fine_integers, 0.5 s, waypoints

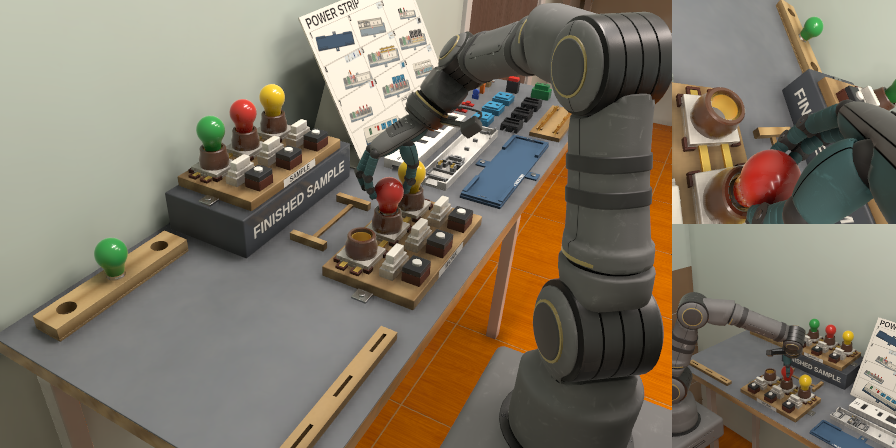R 401 -193 98, 0 0 -100, 78 63 -1, 38, tips 11 13 104, 20 63 105, 5 63 105. Base. Camera 26 560 578, 44 -71 -54, -85 -53 0
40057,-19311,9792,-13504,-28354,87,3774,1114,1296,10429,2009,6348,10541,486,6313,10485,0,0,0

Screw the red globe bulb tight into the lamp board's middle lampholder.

39966,-19314,9570,-25446,-18403,-3,2307,1451,3169,10134,1906,5550,10441,486,5620,10294,7,16,0
